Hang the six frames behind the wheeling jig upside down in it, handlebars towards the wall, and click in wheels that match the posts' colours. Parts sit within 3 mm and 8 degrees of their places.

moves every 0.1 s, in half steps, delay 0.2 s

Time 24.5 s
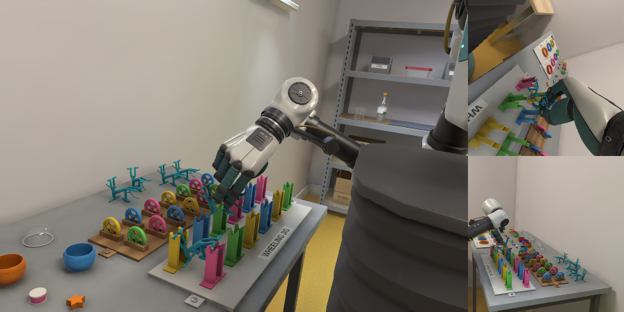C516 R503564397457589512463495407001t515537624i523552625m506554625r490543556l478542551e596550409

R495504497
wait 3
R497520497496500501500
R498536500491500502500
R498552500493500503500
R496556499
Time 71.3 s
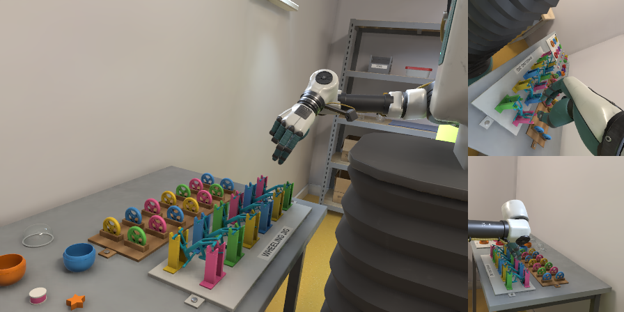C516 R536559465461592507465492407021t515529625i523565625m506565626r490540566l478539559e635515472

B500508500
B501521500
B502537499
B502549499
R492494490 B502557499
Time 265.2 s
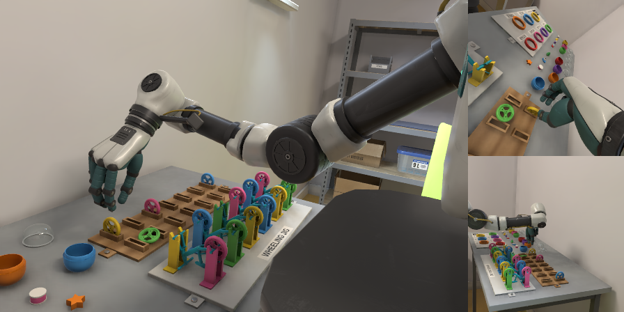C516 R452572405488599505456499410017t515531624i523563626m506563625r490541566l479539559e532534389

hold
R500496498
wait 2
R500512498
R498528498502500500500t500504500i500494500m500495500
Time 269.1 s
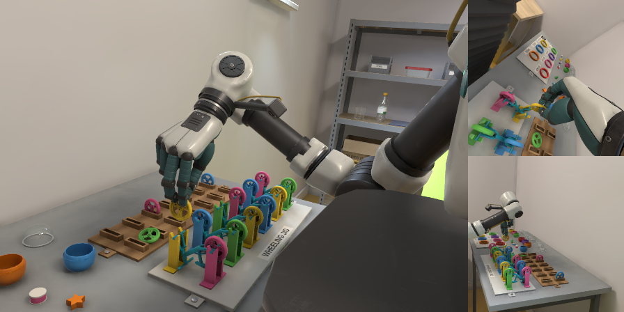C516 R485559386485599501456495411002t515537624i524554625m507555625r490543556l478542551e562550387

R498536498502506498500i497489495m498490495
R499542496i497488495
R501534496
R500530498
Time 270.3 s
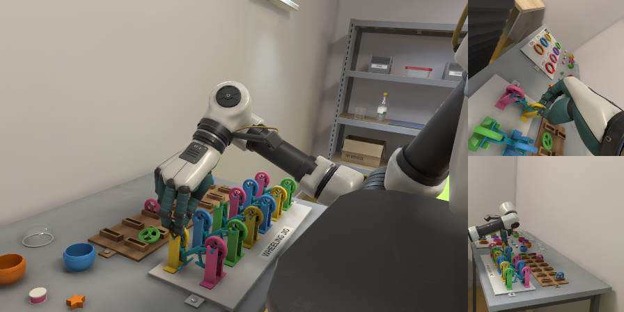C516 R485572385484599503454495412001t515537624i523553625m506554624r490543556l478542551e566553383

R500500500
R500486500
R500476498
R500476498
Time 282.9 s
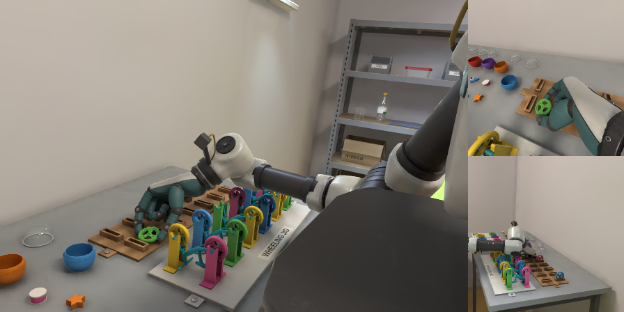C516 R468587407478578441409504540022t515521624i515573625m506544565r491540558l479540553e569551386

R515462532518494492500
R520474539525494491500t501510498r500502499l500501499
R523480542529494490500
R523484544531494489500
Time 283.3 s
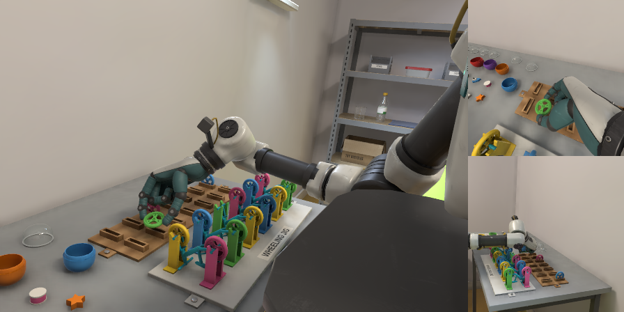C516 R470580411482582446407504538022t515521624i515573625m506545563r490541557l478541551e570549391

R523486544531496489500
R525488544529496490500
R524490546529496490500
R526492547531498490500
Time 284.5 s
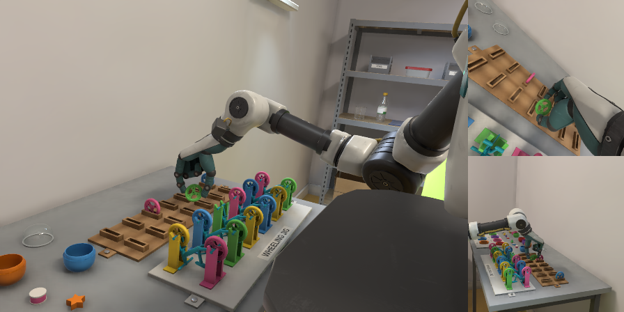C516 R486577441503600502406502535022t515521624i515573625m506545563r490543556l478542551e577541401

R524500546529506490500
R525504544529506490500
R523506542527508490500
R518506537525508491500
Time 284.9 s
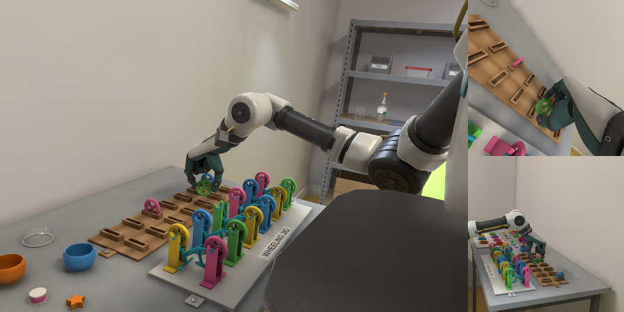C516 R491578452510597521407501538022t515521624i515573625m506545563r490543556l478542551e580540402

R517506533522508493500
R514506528520506492500
R515506524516504493500
R511504517513504495500
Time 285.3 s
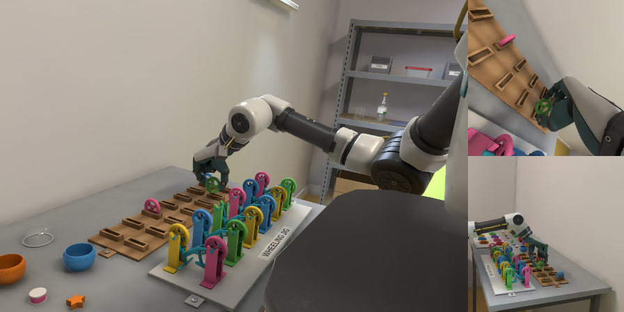C516 R495579461517592536410500543022t515521624i515573625m506545563r490543556l478542551e581540401

R508500510
R502498502
hold
hold
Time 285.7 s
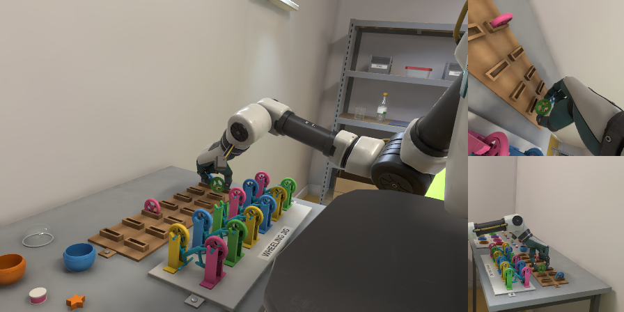C516 R497581465522587543411500545022t515521624i515573625m506545563r490543556l478542551e581541400

R500496498
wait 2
R500502498
R498506500
R498510500
R498508498
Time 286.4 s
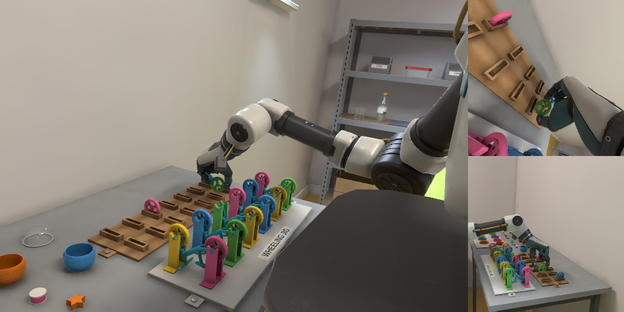C516 R497581465522587544411500545022t515521624i515573625m506545563r490543556l478542551e581541400

R500508498
R502508498
hold
R502506498
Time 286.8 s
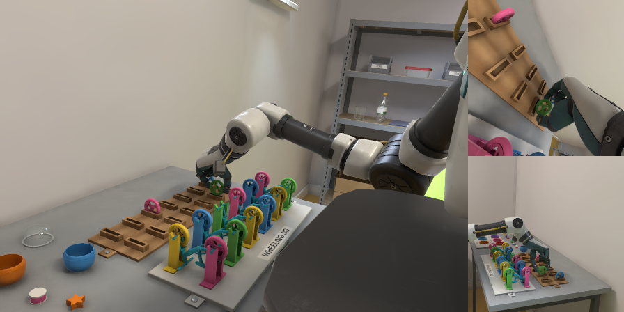C516 R497583466521587544411499545022t514521624i515573625m506545563r490543556l478542551e580542400

R502506498
Rt503510499
hold
hold
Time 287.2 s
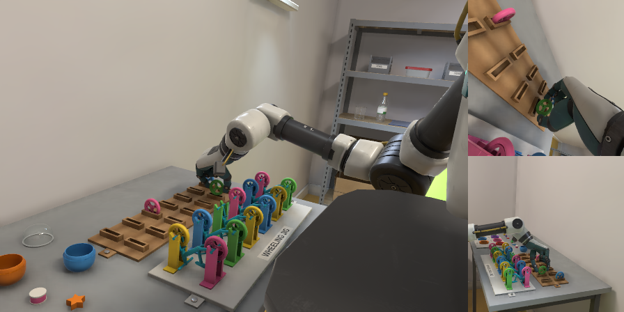C516 R497583465521587544411499545022t513522624i515573625m506545563r490543556l478542551e580542400

R502504498498498500500
R502502498
R504500499498498500500
R504498499498498500500
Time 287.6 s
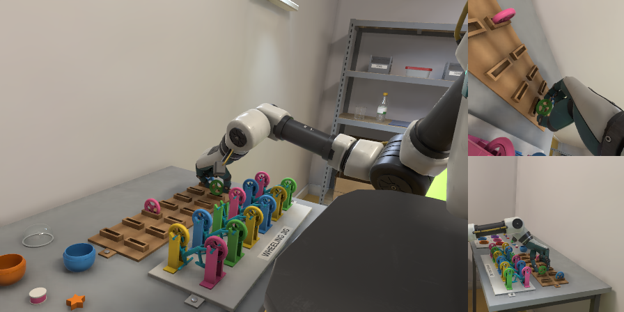C516 R497583465521587544410499544022t514521624i515573625m506545563r490543556l478542551e580542400

R502496498498496500500
R502496498498496502500
hold
hold
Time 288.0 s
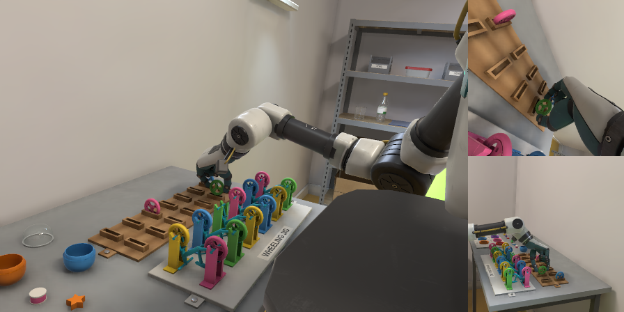C516 R497583466520588543410500543022t515521624i515573625m506545563r490543556l478542551e581541400

hold
hold
hold
R500500498
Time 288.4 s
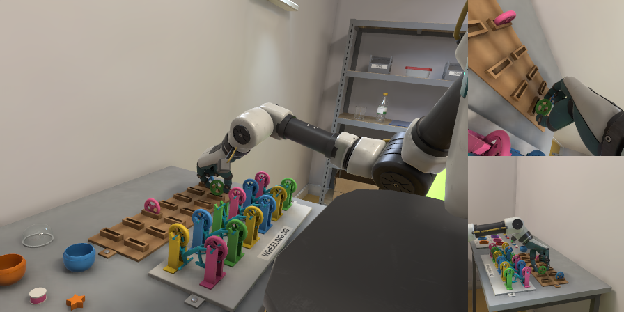C516 R497583466519588543409499542022t515521625i515573625m506545563r490543556l478542551e581541401

R500504498
R500506498
R500508498
R500508498
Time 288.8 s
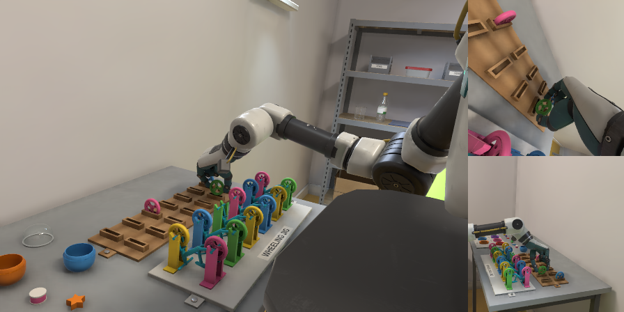C516 R497583466519588543409499542022t515522624i515573625m506545563r490543556l478542551e581541400

hold
hold
hold
hold
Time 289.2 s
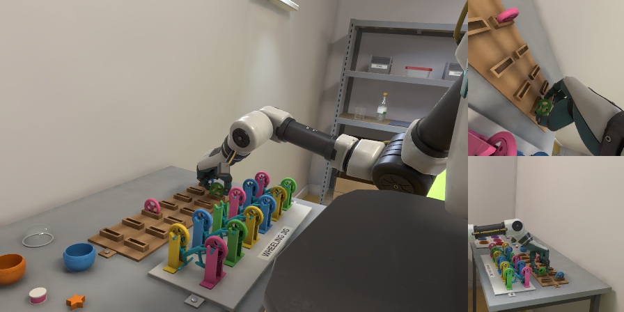C516 R497585466519588543409499542022t516521625i515573625m506545563r490543556l478542551e581541400

Rt500505499i500495499
R500496498t501500500i500499500
Rt500498500i500502500
Rt500496500i500504500
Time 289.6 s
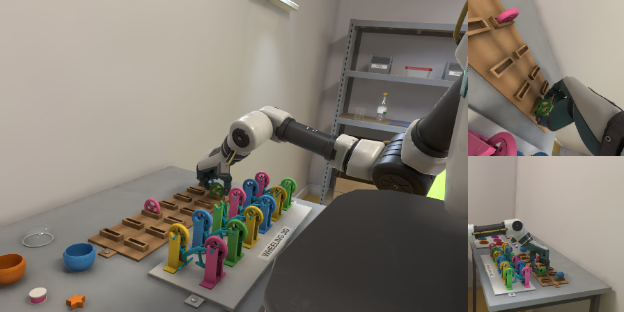C516 R497585465519588543409499542022t516521625i515573625m506545563r490543556l478542551e581541400

Rt499493500i500506500m500499503r500499502l500499501
Rt499494500m500500506r500497503l501497503
Rt499497500i500502500m500500506r500498506l500498504
Rm500500506r500499504l501499506
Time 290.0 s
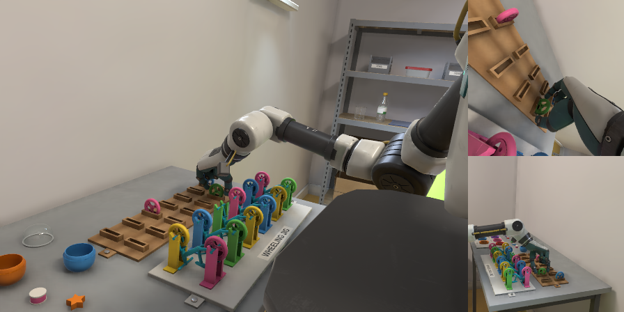C516 R497585466519588543409499542028t516517625i515577625m506544564r490543556l478542551e581541400

Rm500499505l501500505
Rm500499504r500501504
Rm500500503l500500502
Rr500500502
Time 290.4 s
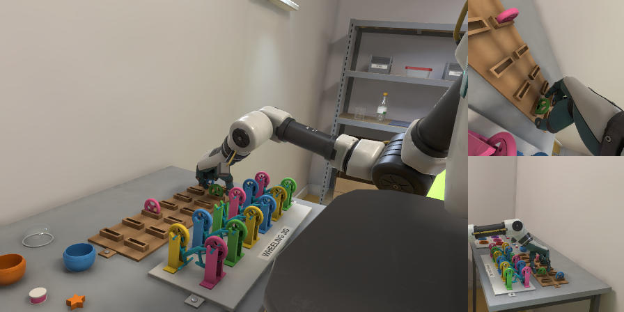C516 R497585466519588543409499542032t515514625i515579625m506544571r490540561l479540557e581541400

Rr500500502l500500501
R500492498r500499501
R501472496500496500500
R501450496500492500500
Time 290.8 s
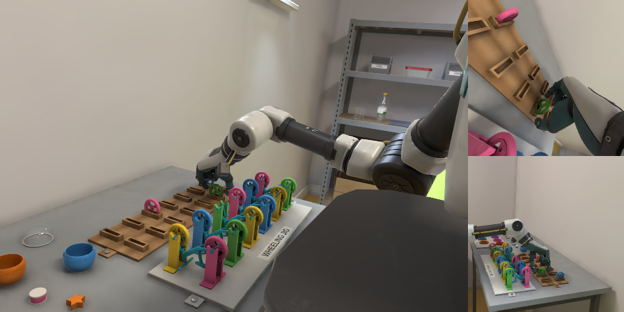C516 R497585466519588543409499542032t515514625i515579625m506544574r490541565l478540559e581541400

R500444498498482500500
R502452498498472500500
R504464499498464500500
R505472497498462500500
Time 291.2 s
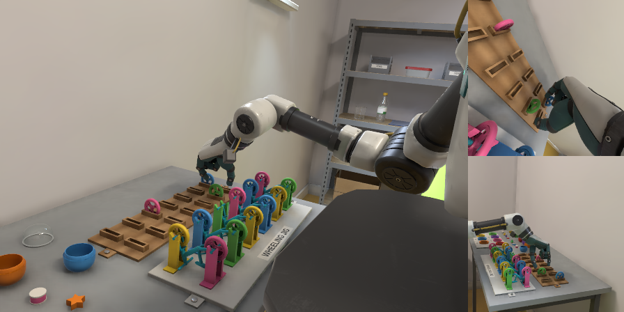C516 R497577466516589543406500534032t515514625i515579625m506544574r490540566l479540559e583539403

R503478497498460500500
R502478498498460500500
R502480498500462500500
R502480498500462500500
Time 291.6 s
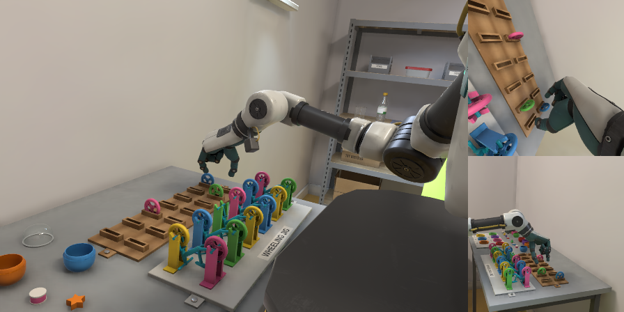C516 R497573465506589545401501512032t515514625i515579625m506544574r490540566l479540559e587534406

R502484498500466500500
R502486498500472502500
R500492498500484502500
hold
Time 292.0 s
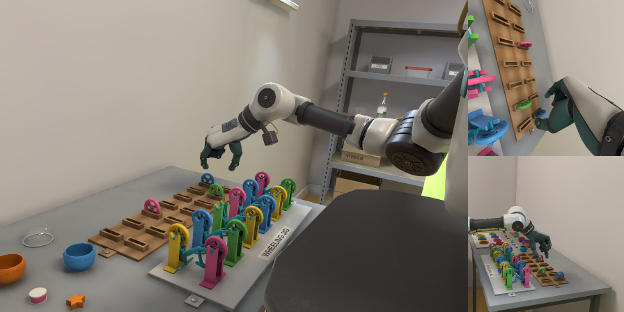C516 R497569466494589545401501485032t515514625i515579625m506544574r490540566l479540559e588531408

R501496496
hold
hold
hold
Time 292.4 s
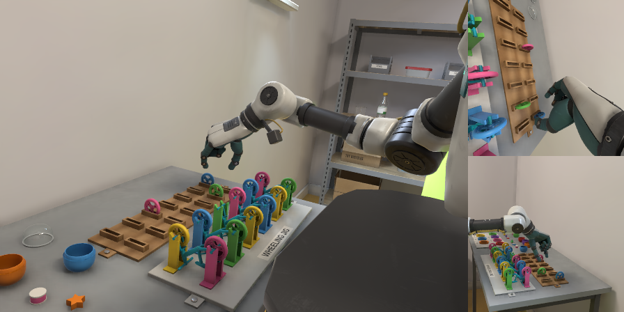C516 R497569466491589544402500480032t515514625i515579625m506544574r490540566l479540559e588531408

hold
Rt500498500i501504501m500500504
Rt500490501i503513502m499505523
Rt500480500i505518501m499528544
Rt500477498i506521498m499551544
Ri506514497m500552527
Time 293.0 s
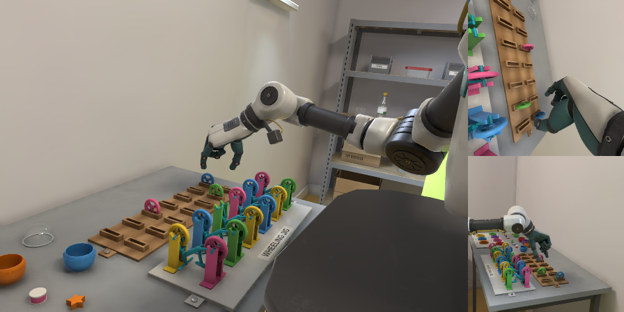C516 R497569466491589544402500480043t515508625i517588627m506545589r490540566l479540559e589531408

Rt500492498m502537508
Rm501518500
hold
hold
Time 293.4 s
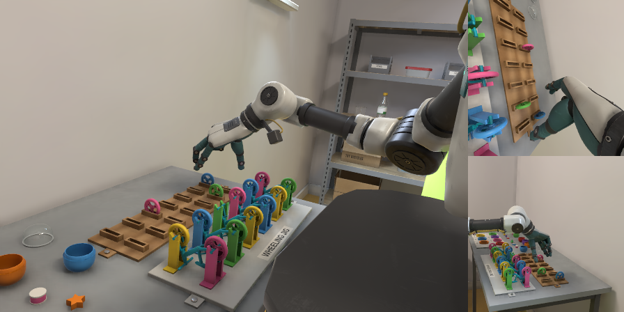C516 R497569466491589544402500480096t515489623i523603625m506601626r490540566l479540559e589531408

hold
R502498498502490500500t500506501i500499500m500496500
R506500499502478500500t500517501i500490500m500488500
R509502498500468500500t500516501m500488500
R507502497500466500500t500513500m500488500
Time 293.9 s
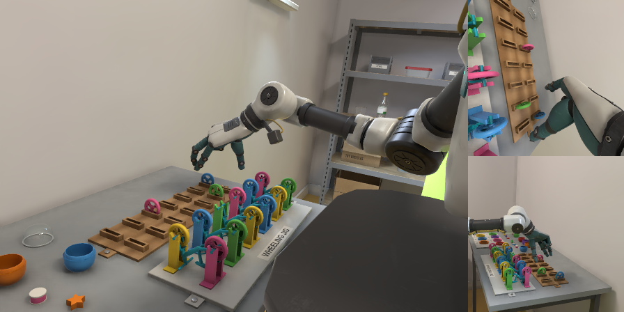C516 R497569466490589544402500478096t515489623i523601626m506605625r490540566l479540559e589531408

R505502497502464500500t500513500i501493499m500488500
R505502497502464500500t500514500i501490500m500488500
R505502495500464500500t500514500i500489500m501488500
R507504497500464500500t500511500i500489500m501488500
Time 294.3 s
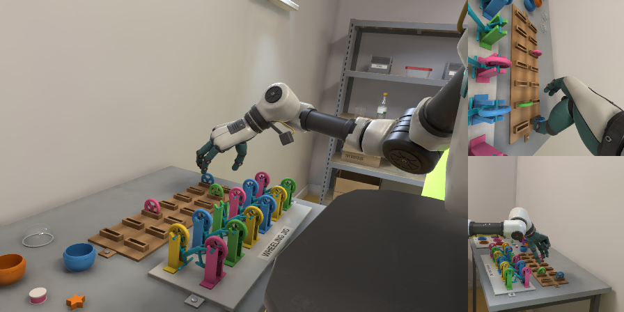C516 R498570466480589541410500457067t515508624i523591626m506589625r490540566l479540559e587531409

R507504497500464500500t500509500i500488500m500488500
R507504497502464500500t500508500i500488500m500488500
R505502497502464500500t500508500i500487500m500489500
R505502497502464500500t500501499i500498499m500499499
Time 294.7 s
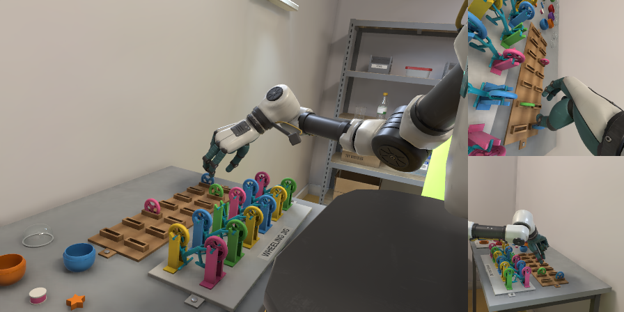C516 R499572465471589535423500437037t515523624i524576626m507574625r490540566l479540559e582530410

R505502497500464500500t500507498i499496499m500497499r500500498l500500498
R505504497500464500500t500500499i500498500m500499500r500500501l500499500
R505502497500470500500t500504500i500495500m500496500r500500499
R505500497502476500500t501506499i500494499m500495499r500500497l501500498
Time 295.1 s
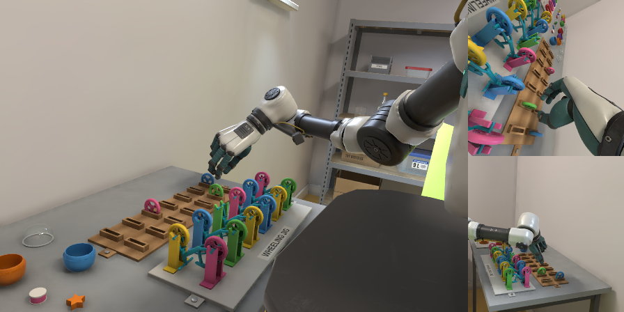C516 R500573465462588528440500420023t515529624i524567625m506567625r490540565l479540559e575528412

R503498497500486500500r500500497
R503496497500494498500t500497501i500500501m500501501r500500502l500500501
R501496496t499499500i500499500m500500501r500500502l500500502
Rt499497501i500502501m500501501r500500503
